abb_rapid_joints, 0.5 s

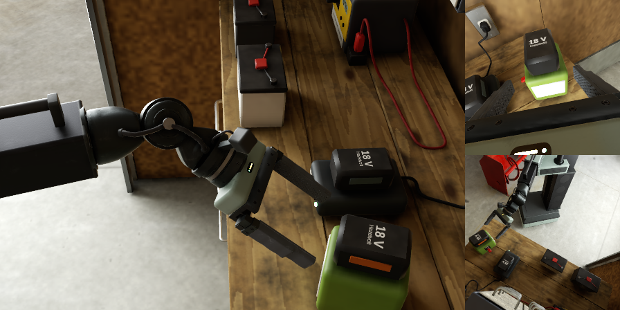R joints -60 147 -40 -46 51, 577 669 146, 75 36 -55, 44 -90 0, 110. Torso joints 688. Camera 819 244 784, -48 51 -72, 73 68 0
MoveAbsJ [-59.9,146.5,-40.2,-46.3,50.7], vmax, fine, tool0;
g_MoveTo 110.0;
Set_torso [687.7];

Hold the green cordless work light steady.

MoveAbsJ [-59.9,146.9,-40.8,-46.1,51.1], vmax, fine, tool0;
Set_torso [676.5];
